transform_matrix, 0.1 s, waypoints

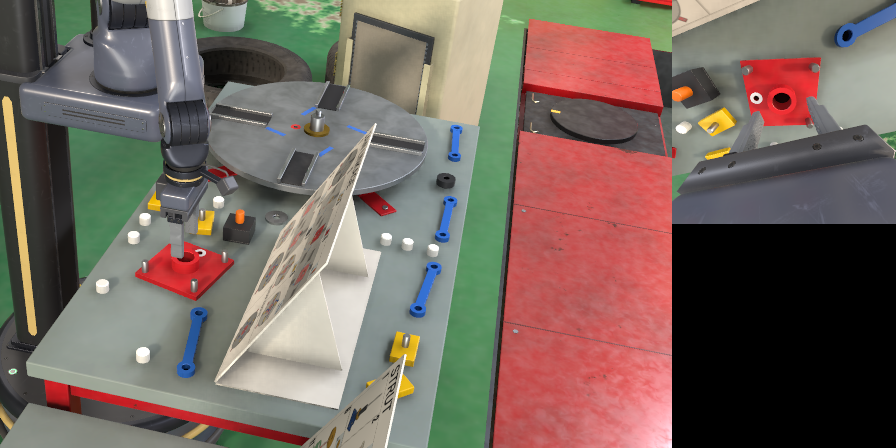R 291 -359 72, 0 0 -100, 0 -100 0, 65. Base. Camera 710 -1619 1011, -11 82 -56, 98 19 9
matrix: 1.000 0.002 0.003 0.291 0.002 -1.000 0.000 -0.359 0.003 0.000 -1.000 0.072; gripper: 0.065
base: 0.000 0.000 0.000

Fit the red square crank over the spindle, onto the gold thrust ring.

matrix: 1.000 0.002 0.003 0.292 0.002 -1.000 0.001 -0.355 0.003 -0.001 -1.000 0.028
base: 0.000 0.001 0.000
